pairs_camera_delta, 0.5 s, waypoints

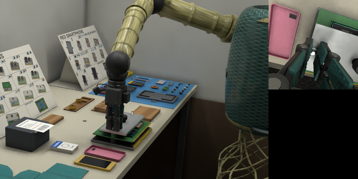R -72 128 1630, -7 95 29, 34 -26 90, 14. Base. Camera 1494, 7 -95 -30

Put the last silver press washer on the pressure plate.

position x=+0 y=+1 z=+0 rotation rx=+0.2 ry=+0.0 rz=+0.1 grip=+8 | base forward=+0 left=+0 turn_left=+0.0
